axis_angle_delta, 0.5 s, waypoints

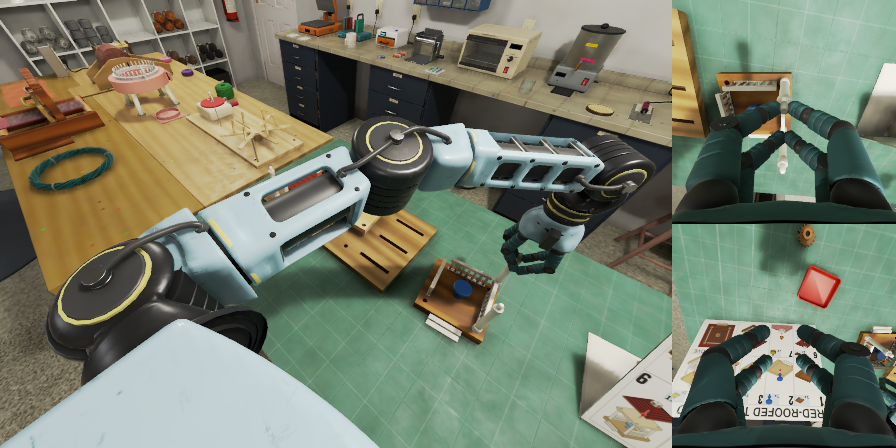R 379 -369 320, 0 0 -100, -17 99 0, 26, tips 19 -22 131, 19 21 131, -19 22 131, -19 -21 131. L 571 -12 162, 0 0 -100, 13 -99 0, 4, tips 19 10 130, 19 -10 130, -19 -4 130, -19 6 130. Base. Camera 112 52 590, 49 46 -74, 68 -73 0

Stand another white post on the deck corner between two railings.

right position: 0.0 0.0 0.0; gripper: 2.6; index: 0.0 0.0 0.0; middle: 0.0 0.0 0.0; ring: 0.0 0.0 0.0
left position: -0.6 0.1 -1.2; rotation: 0.85 0.51 -0.11 0.8; gripper: 0.0; thumb: 0.0 -1.1 -0.5; index: 0.0 1.7 -0.8; middle: 0.0 1.8 -1.0; ring: 0.0 -1.8 -0.9
base: 0.0 0.0 0.0
